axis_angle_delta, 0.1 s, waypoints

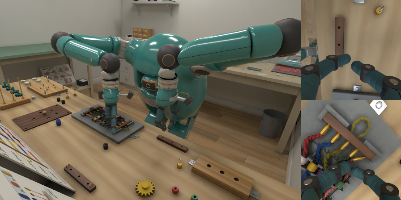R 425 25 35, 8 7 -99, 71 70 10, 47, tips 0 -8 145, 12 104 128, -12 8 147. L 381 243 93, -7 0 -100, 100 0 -7, 48, tips 0 9 145, 12 -9 146, -12 -103 128. Base. Camera 851 517 434, -73 -54 -42, -60 80 4

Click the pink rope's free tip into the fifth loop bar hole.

right position: 1.4 0.1 -0.2; rotation: 0.08 0.12 0.99 0.3; gripper: 4.9; thumb: 0.0 -0.2 0.1; index: 0.0 0.0 0.0; middle: 0.0 0.1 0.0
left position: 0.1 0.0 0.0; gripper: 4.8; thumb: 0.0 0.0 0.0; index: 0.0 0.0 0.0; middle: 0.0 0.0 0.0
base: 0.0 0.0 0.0
